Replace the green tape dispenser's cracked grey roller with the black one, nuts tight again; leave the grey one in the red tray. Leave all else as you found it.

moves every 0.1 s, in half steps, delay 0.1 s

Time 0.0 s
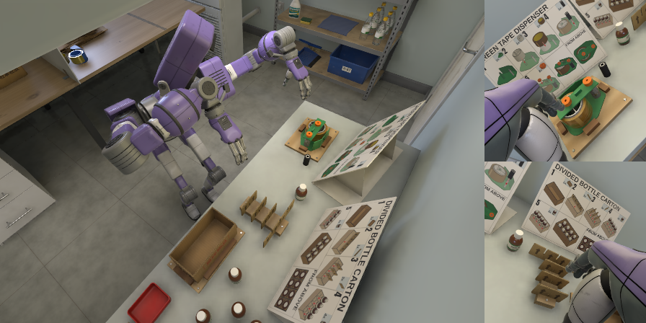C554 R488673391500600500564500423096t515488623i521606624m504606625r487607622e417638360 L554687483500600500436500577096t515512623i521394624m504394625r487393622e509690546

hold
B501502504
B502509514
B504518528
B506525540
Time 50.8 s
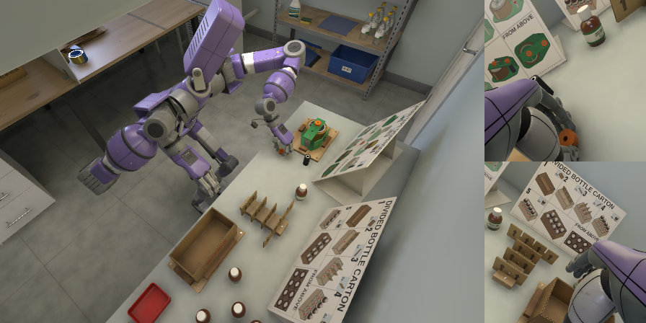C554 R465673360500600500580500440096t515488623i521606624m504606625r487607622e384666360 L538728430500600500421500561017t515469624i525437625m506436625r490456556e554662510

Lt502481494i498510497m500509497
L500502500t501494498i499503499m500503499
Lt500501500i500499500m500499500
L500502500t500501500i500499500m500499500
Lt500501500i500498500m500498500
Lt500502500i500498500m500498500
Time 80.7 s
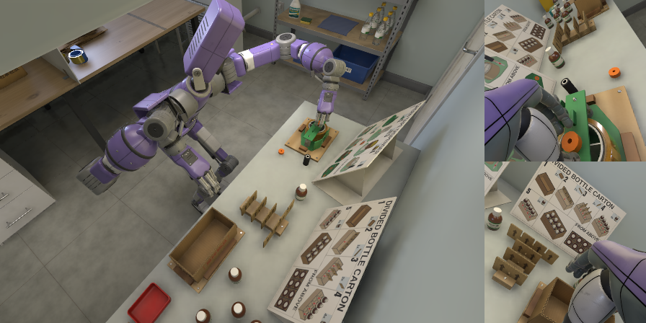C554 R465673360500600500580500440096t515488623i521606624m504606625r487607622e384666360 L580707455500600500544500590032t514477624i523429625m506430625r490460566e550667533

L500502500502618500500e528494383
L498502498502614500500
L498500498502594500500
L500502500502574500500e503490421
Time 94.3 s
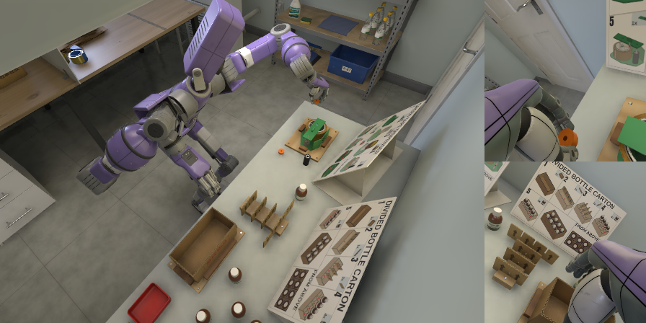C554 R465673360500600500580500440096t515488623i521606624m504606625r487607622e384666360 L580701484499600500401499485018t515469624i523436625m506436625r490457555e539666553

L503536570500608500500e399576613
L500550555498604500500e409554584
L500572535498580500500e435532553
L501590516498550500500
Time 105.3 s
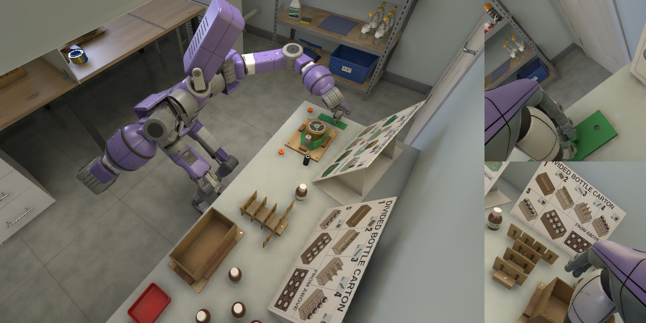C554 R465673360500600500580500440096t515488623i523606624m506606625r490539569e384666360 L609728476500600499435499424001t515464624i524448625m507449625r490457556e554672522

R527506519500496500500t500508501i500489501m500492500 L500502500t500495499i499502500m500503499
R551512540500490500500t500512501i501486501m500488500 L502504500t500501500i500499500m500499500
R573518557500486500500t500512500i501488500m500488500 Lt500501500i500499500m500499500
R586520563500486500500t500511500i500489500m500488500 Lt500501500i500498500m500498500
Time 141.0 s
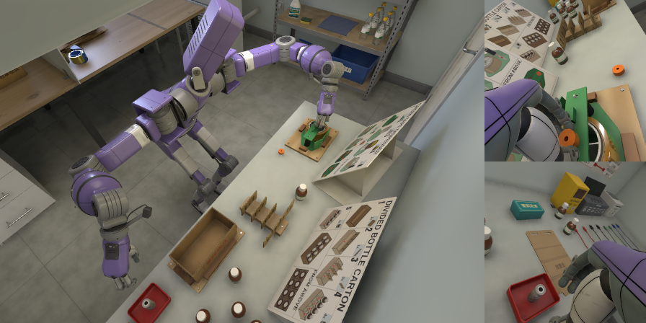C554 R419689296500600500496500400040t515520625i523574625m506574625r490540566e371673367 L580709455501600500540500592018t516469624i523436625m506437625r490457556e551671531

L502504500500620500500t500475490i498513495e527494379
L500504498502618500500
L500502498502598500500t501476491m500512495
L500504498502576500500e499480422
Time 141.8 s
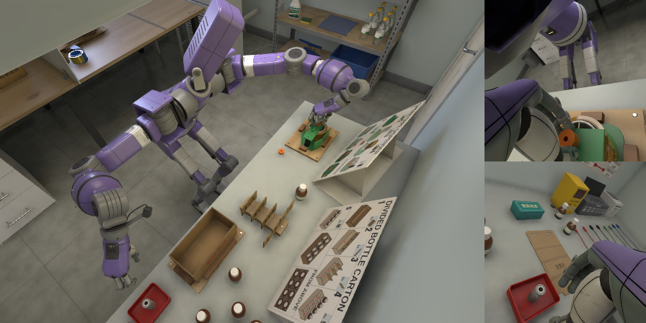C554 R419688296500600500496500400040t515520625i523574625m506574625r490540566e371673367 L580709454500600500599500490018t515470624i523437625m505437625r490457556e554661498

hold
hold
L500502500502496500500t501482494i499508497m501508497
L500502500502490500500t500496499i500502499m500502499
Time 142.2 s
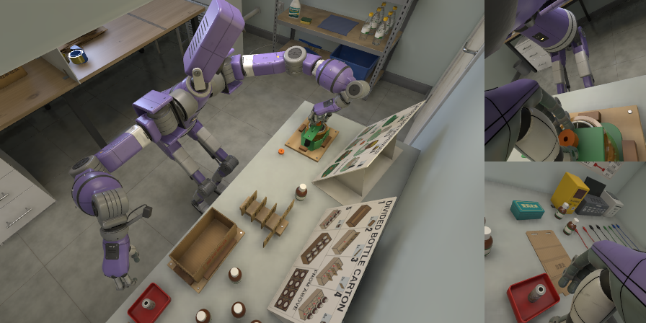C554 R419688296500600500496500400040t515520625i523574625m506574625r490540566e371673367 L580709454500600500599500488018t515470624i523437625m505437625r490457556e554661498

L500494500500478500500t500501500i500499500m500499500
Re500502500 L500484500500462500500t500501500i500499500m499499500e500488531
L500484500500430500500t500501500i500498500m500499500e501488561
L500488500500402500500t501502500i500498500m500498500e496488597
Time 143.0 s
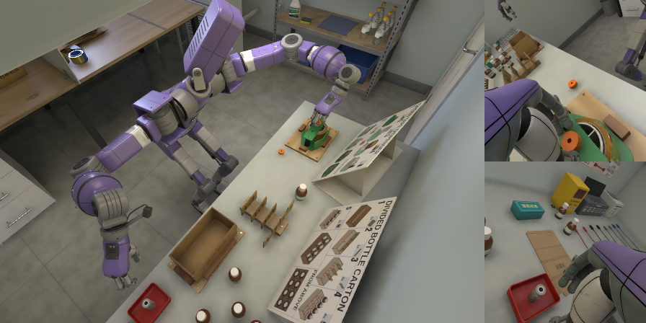C554 R419688296500600500496500400040t515520625i523574625m506574625r490540566e371673367 L581707455500600501561499579032t515477624i524429625m506430625r490459559e550660529

L498498500498390500500r500501505
L498498500498394500500
L498498498496400499500e478516549
L498500498496402499500r500500501e488526532
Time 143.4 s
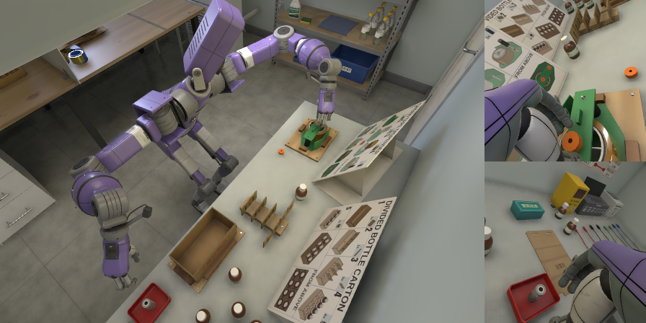C554 R419688296500600500496500400040t515520625i523574625m506574625r490540566e371673367 L580707455500600502487498599032t515477624i523430626m506429625r490460565e544662544

L500500500498404500500e497526514
L500498498500400500500e510522490
L500498498500396500500
L500500498500388500500
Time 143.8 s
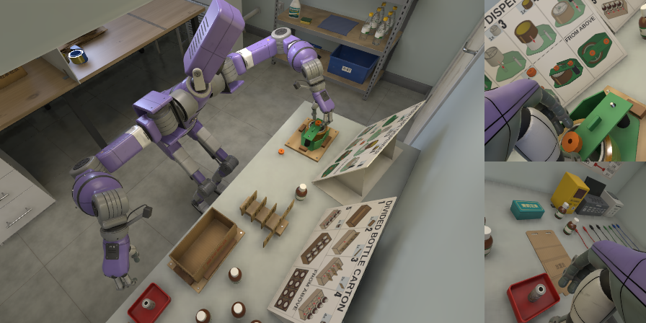C554 R419688296500600500496500400040t515520625i523574625m506574625r490540566e372674367 L580706454499600500426499567032t515477624i523430626m506429625r490460566e546666543

L500500498500382498500
L500500498502382500500e530466404
L502500498502380500500
L502500500502382500500e519470390
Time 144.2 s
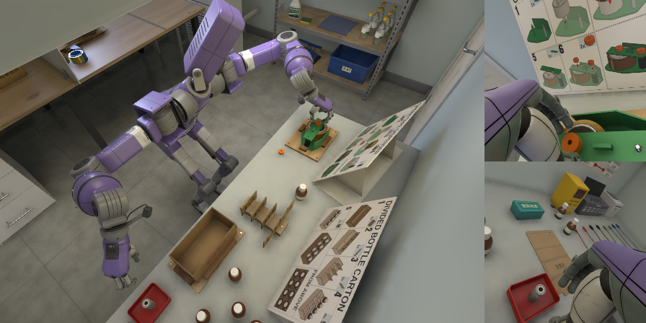C554 R419688296500600500496500400040t515520625i523574625m506574625r490540566e372673367 L580706454499600499400499491032t515477624i523430626m506429625r490460566e552660526

L498504500504382501500e506456391
L498500500504382501500e494442395
L500498500504382501500e486448402
L502498502504382501500e483460409
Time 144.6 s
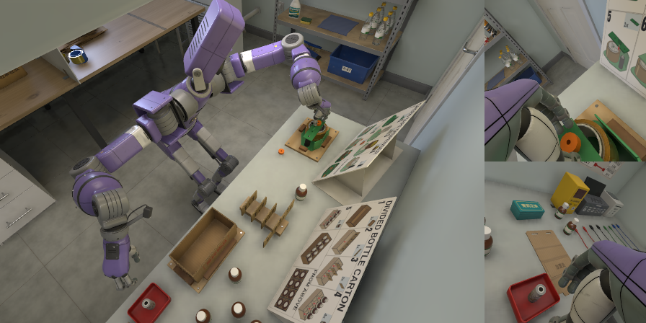C554 R419688296500600500496500400040t515520625i523574625m506574625r490540566e372674367 L580707454500600499442499419032t515477624i523430626m506429625r490460566e551651504

L500500500502390500500e486482424
L500506500500420500500
L500516500500452500500
L500514500500478500500
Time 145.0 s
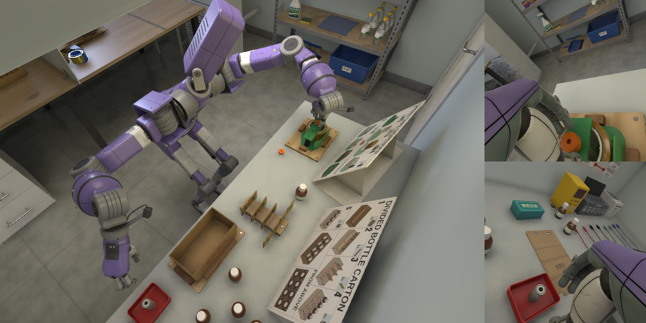C554 R419688295500600500496500400040t515520625i523574625m506574625r490540566e372674367 L581708454500600500506500400032t515477624i523430626m506429625r490460566e550650494

hold
hold
hold
L502500502500506500500t500497500i500504500m500503500e498492500
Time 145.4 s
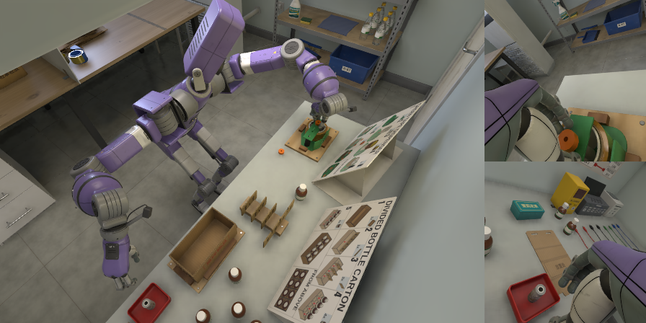C554 R419688296500600500496500400040t515520625i523574625m506574625r490540566e372674367 L580709454500600500512500401032t515477624i523430626m506429625r490460566e550651493

L502500502500508500500t500495500i500506500m500505500
L500498500500506500500t500495500i500506500m500505500
L500500500500506500500t500495500i500505500m500505500
L500500500500516500500t500499500i500502500m500502500
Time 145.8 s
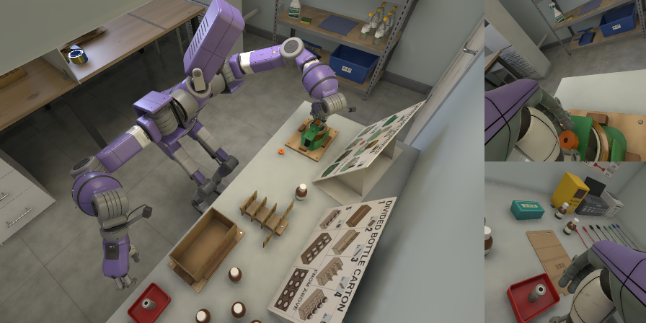C554 R419688296500600500496500400040t515520625i523574625m506574625r490540566e372674367 L581709454500600500507500400022t515473625i524436626m506434626r490460566e550649494

L500500500500534500500t501490497i499506498m500504498r500500499
L500500500500570500500t502479493i499510496m500509496r500500497
L500500500500602500500t502472489i498513495m500512494e497476557
L500500500500616500500r500500497
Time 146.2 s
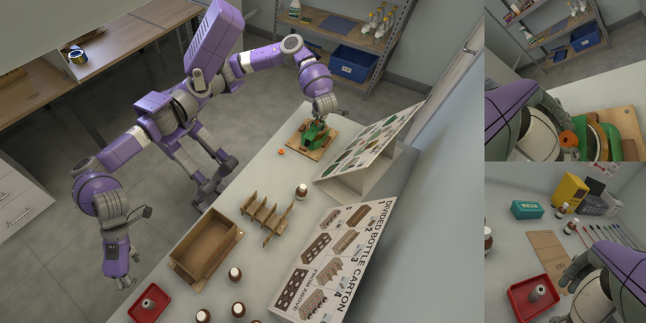C554 R419688295500600500496500400040t515520625i523574625m506574625r490540566e372674367 L581709454500600500462500408018t516470624i524438625m506436625r490460563e550647500

L500500500500620500500i498513496m499512495r500500497e502504594
L500500500500620500500e508538609
L500500500498622500500t501474490r500500497e506566619
L500500502498618500500e496572617
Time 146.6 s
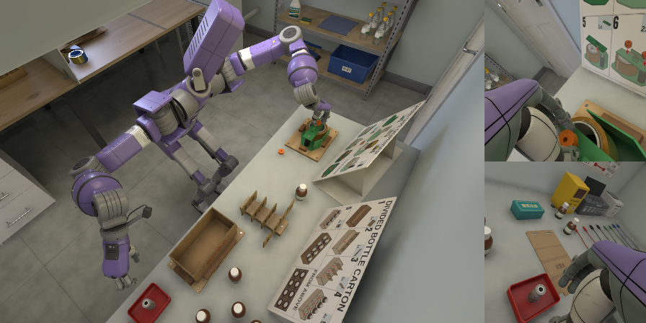C554 R419688296500600500496500400040t515520625i523574625m506574625r490540566e372674367 L580709454500600500405500470017t516470624i524438625m505436624r490460560e551652521

L501500504498620500500i498514495r500499497
L501500504500616500500
L502500502500616500500
L502500502498610502500i497514495r500499499
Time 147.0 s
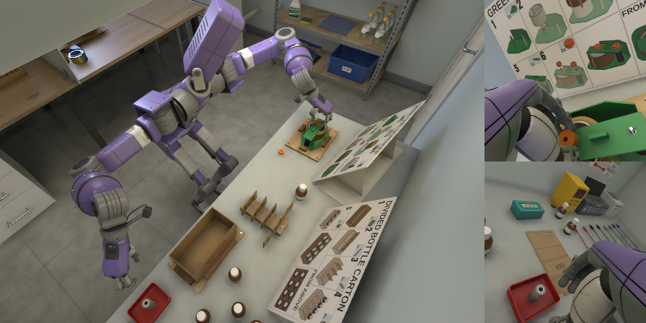C554 R419688296500600500496500400040t515520625i523574625m506574625r490540566e371673367 L580709454500600501414500552017t516470624i525438625m505436624r490459557e546663541

L502500502498602502500e483520535
L502500502498594502500
L504500503498596502500t500474490r499499499e503504494
L504500503500598502500
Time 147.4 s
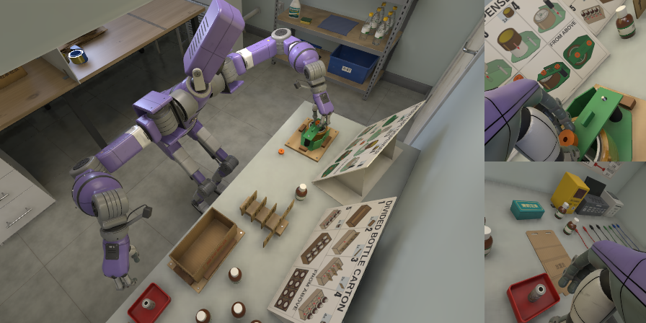C554 R419688296500600500496500400040t515520625i523574625m506574625r490540566e372674367 L580709454501600501470500595017t516470624i524438625m505436624r490458556e544666545

L504500503500600502500
L504500501500606502500e528498436
L504500501500614502500
L504500501502616502500
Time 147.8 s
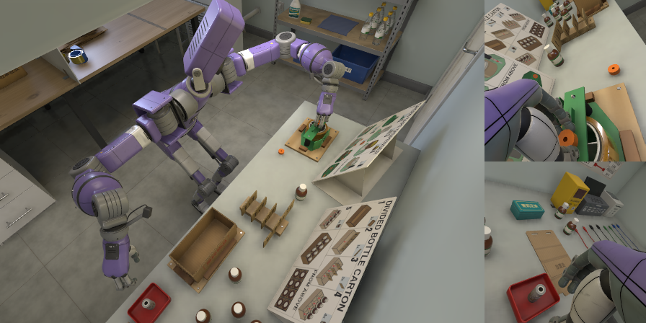C554 R419688296500600500496500400040t515520625i523574625m506574625r490540566e372674367 L580709455502600500543499590017t516470624i524438625m505436625r489457556e550666534

L502500498502620502500e532496376
L502500498502620502500
L500500498502606502500
L500500498502582502500
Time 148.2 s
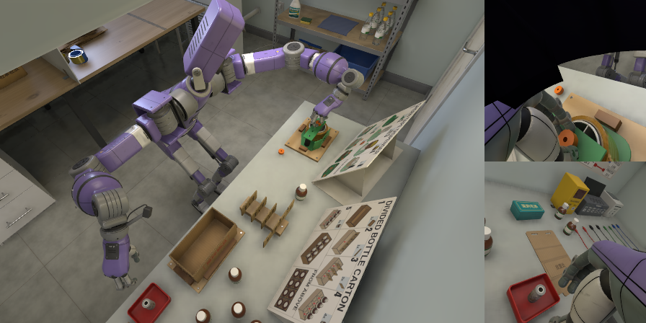C554 R419688295500600500496500400040t515520625i523574625m506574625r490540566e371673367 L581709455500600499596500530017t516469624i524438625m505436625r489457556e555666510

L500500498502572500500e496480426
Re500504500 L498500498502560500500e489460439
L500498498502538500500
L500498500502514500500
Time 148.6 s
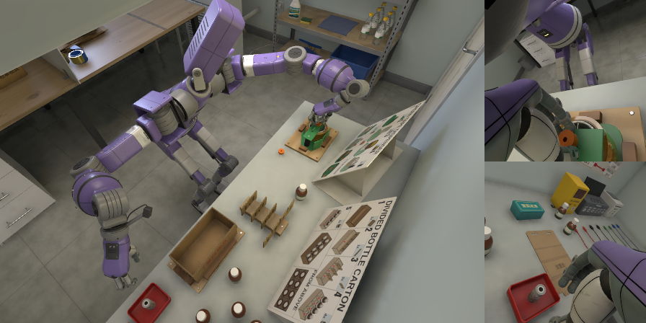C554 R419688295500600500496500400040t515520625i523574625m506574625r490540566e372674367 L581709454500600500599500488017t516470624i524438625m505436625r489457556e554661498

hold
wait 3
Lt500475491
L498498500
hold
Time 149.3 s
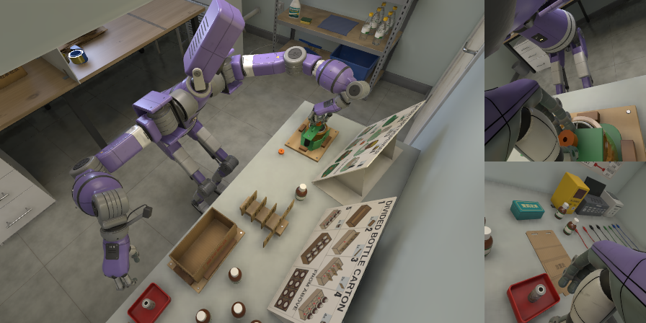C554 R419688296500600500496500400040t515520625i523574625m506574625r490540566e372674367 L581709455500600500599500487017t515470624i524438625m505436625r489457556e554661497

hold
hold
L500498500500496500500t500487496i499507498m500506498
L500496500500488500500t501500500i500501500m500501500e499494508
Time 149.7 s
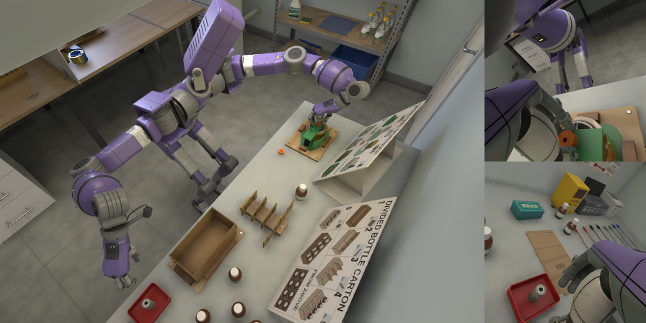C554 R419688296500600500496500400040t515520625i523574625m506574625r490540566e372674367 L580709455500600500599500488018t514470624i524438625m505436625r489457556e554661498

L500490500500476500500t500501500i500499500m500499500
L500482500498462500500t500501500i500498500m500499500
L500484500498432500500t500501500i500498500m500498500e501486561
L500490500500402500500t500502500i500498500m500498500
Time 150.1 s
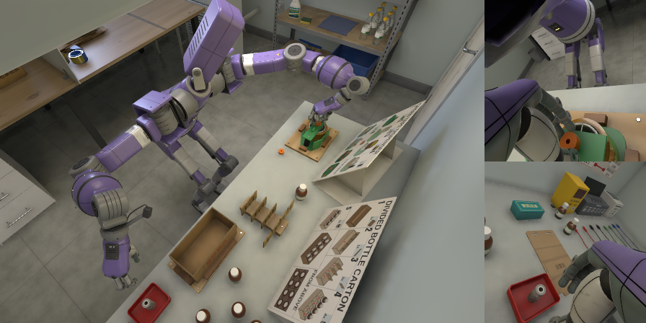C554 R419689296500600500496500400040t515520625i523574625m506574625r490540566e371674367 L580706454500600500599500517022t514472624i524436626m505434625r489457556e554659505

L500498502500384500500t500505500i500494500m500495500r500501504
L500498502498384500500m501497500r501502506
L498500502498380502500i499496500m501498500r501502507e476522626
L498500500498384502500r500501505
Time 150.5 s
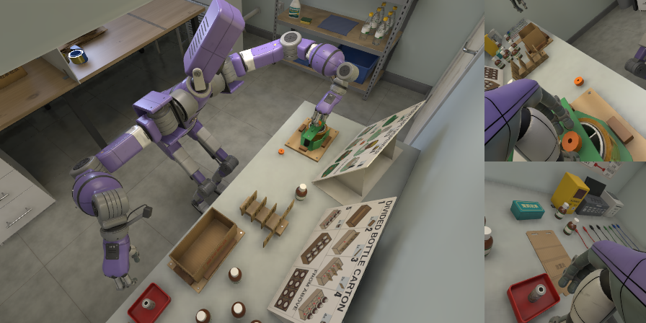C554 R419688296500600500496500400040t515520625i523574625m506574625r490540566e372674367 L580706455500600501554499584031t514477624i524430626m506430625r490459562e551660529

L500500500498388500500r500500504
L500500500498394500500
L498500500498400500500
L498500498498406500500e486516532
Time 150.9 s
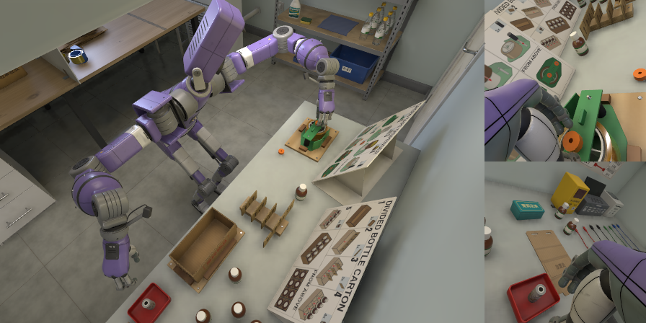C554 R419688296500600500496500400040t515520625i523574625m506574625r490540566e371673367 L580706455500600501479499598032t514477624i523430626m506430625r490459565e544661544

L498500498498406498500t501500500e498524512
L500502498500402500500e510524492
L500500498500398500500
L500500498500392500500
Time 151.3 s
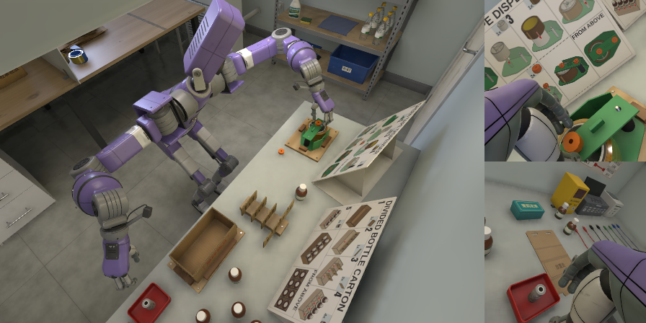C554 R419688296500600500496500400040t515520625i523574625m506574625r490540566e372674367 L580706454499600500421499561032t515477624i523430626m506430625r490459566e546665543

L500498498500386498500
L502500498502382500500e530466404
L500502498502382500500e526462397
L500500500502380500500
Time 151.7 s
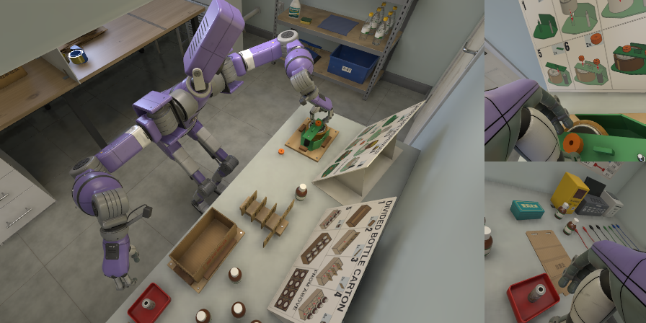C554 R419688296500600500496500400040t515520625i523574625m506574625r490540566e372673367 L580706454500600499402499483032t515477624i523430626m506430625r490459566e551659526

L500502500504382501500e510468394
L500504500504382501500e496448395
L500498500504382501500e487446400
L500496502502380500500e485462408
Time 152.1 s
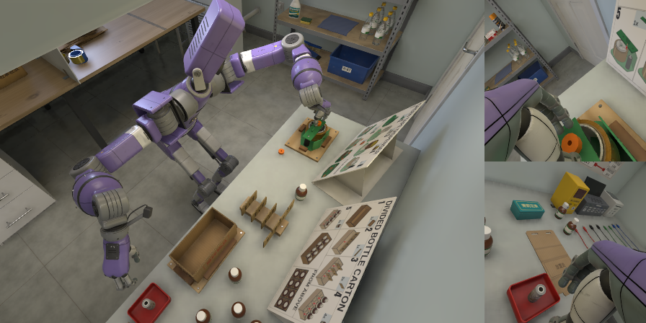C554 R419688296500600500496500400040t515520625i523574625m506574625r490540566e372674367 L581706454500600499448500414032t515477624i523430626m506430625r490459566e551651505

L500502500502386500500e486482422
L500508500502414500500
L500516500500450500500e500508469
L500516502500480500500
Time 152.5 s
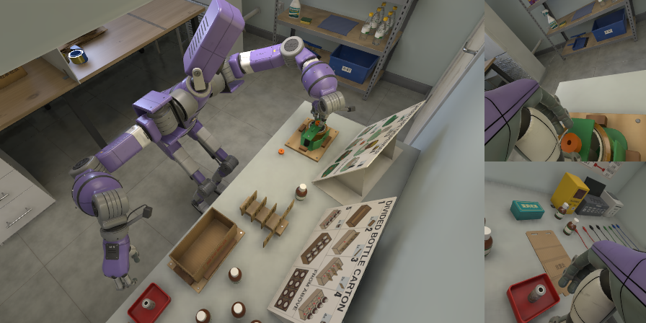C554 R419688296500600500496500400040t515520625i523574625m506574625r490540566e371673367 L581708454500600500508500400032t515477624i523430626m506430625r490459566e550649493

L500506500500494500500
hold
hold
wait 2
L500500500500504500500t500496500i500506500m500505500
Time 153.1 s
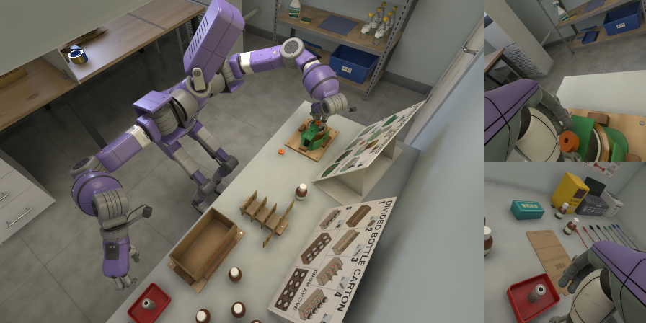C554 R419688296500600500496500400040t515520625i523574625m506574625r490540566e371673367 L581709454500600500511500401032t515477624i523430626m506430625r490459566e550650493

L500500500500508500500
Lt500496500i500506500m500505500
L500498500500506500500t500496500i500504500m500504500
L500500500500516500500t500501500i500501500m500501500
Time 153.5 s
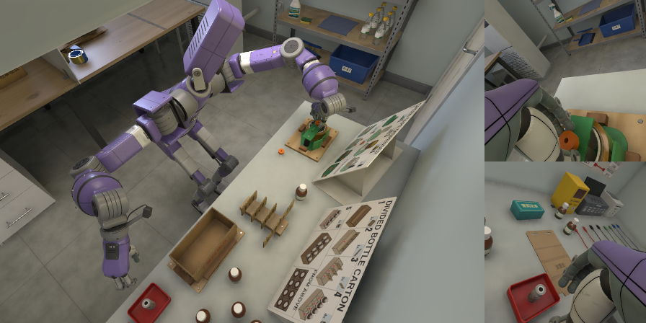C554 R419688296500600500496500400040t515520625i523574625m506574625r490540566e371673367 L580709454500600500507500400023t515474624i523436626m506435625r490459566e550649493

L500500500500536500500t500491498i499505498m500504498r500500499
L500500500500570500500t501482495i499509497m500508496r500500497
L500500500498600500500t502474491i498512496m499511495e497476558
L500498500498616500500t502474491i498512496m499511495r500500497
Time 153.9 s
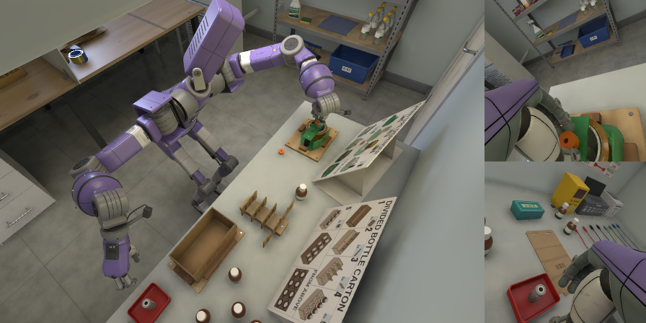C554 R419688295500600500496500400040t515520625i523574625m506574625r490540566e371674367 L581709454500600500471500404019t516471624i523438625m506437625r490459564e550647500

L498500502500622500500m499512495r500500497e502506594
L498500500500618500500t501474490i499514495m500512495e508540605
L500500500500620500500r500500497e506566617
L500500502498620500500t500474490i498514495e496572619
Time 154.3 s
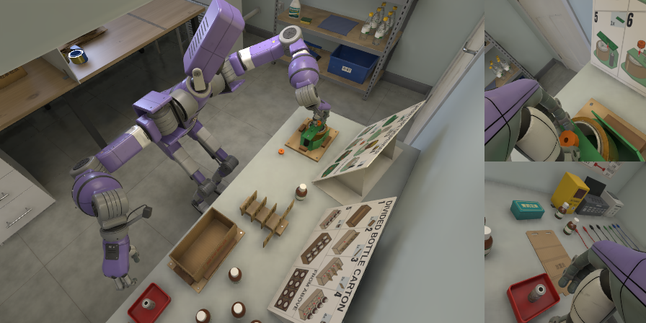C554 R419688296500600500496500400040t515520625i523574625m506574625r490540566e372674367 L580709454500600500408500460017t517470624i524438625m505437624r490459560e551653521

L500500502498620500500r500499497
L502500502500618500500
L502500502500616500500
L502500502498608502500t499474490r500499499
